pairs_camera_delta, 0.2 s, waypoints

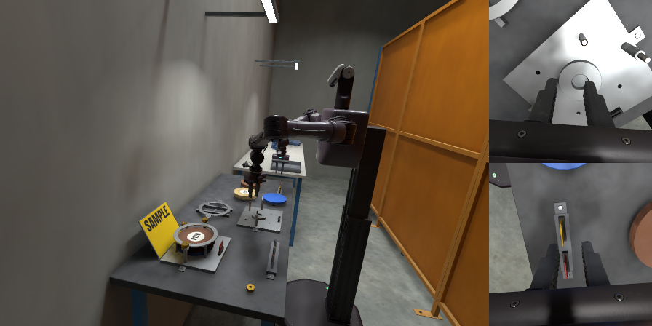R 235 61 1672, -7 97 25, -98 -12 17, 25. L 48 170 1310, -7 96 26, 83 -8 55, 30. Base. Camera 624, 7 -96 -25

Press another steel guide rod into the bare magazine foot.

R: position x=+0 y=+0 z=-1 rotation rx=+0.1 ry=+0.0 rz=+0.0 | L: position x=+13 y=+13 z=-48 rotation rx=-0.1 ry=+0.0 rz=-0.4 | base forward=+0 left=+0 turn_left=+0.0
